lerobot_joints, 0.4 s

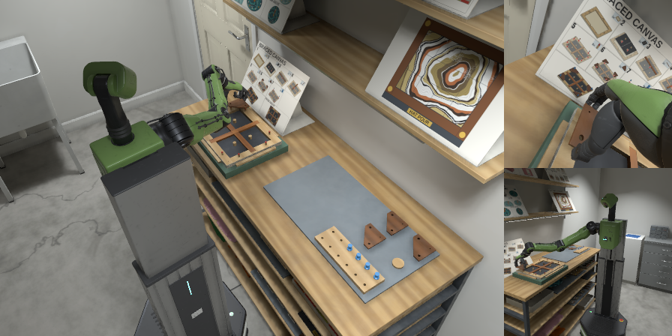R joints 38 47 56 -89 67, 485 -658 93, -3 -1 -100, -10 -100 1, 79, tips 15 0 124, 24 94 125, 6 94 125, -11 43 55. Torso joints 739. Base. Camera -984 221 1294, 60 -39 -70, -59 -81 -6
{"j1.pos": 37.7, "j2.pos": 46.6, "j3.pos": 55.5, "j4.pos": -88.7, "j5.pos": 67.0, "grip.pos": 82, "thumb_x.pos": 14.6, "thumb_y.pos": 0.4, "thumb_z.pos": 124.3, "index_x.pos": 24.3, "index_y.pos": 93.8, "index_z.pos": 125.3, "middle_x.pos": 6.3, "middle_y.pos": 94.2, "middle_z.pos": 125.1, "ring_x.pos": -10.8, "ring_y.pos": 42.9, "ring_z.pos": 55.5, "t1.pos": 738.9, "forward.pos": 0.0, "left.pos": 0.0, "turn_left.pos": 0.0}

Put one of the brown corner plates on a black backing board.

{"j1.pos": 37.0, "j2.pos": 46.5, "j3.pos": 55.8, "j4.pos": -88.8, "j5.pos": 67.9, "grip.pos": 66, "thumb_x.pos": 15.3, "thumb_y.pos": 12.3, "thumb_z.pos": 125.1, "index_x.pos": 23.6, "index_y.pos": 87.1, "index_z.pos": 125.5, "middle_x.pos": 6.2, "middle_y.pos": 88.9, "middle_z.pos": 124.9, "ring_x.pos": -10.3, "ring_y.pos": 42.5, "ring_z.pos": 55.7, "t1.pos": 738.9, "forward.pos": 0.2, "left.pos": 0.0, "turn_left.pos": 0.0}
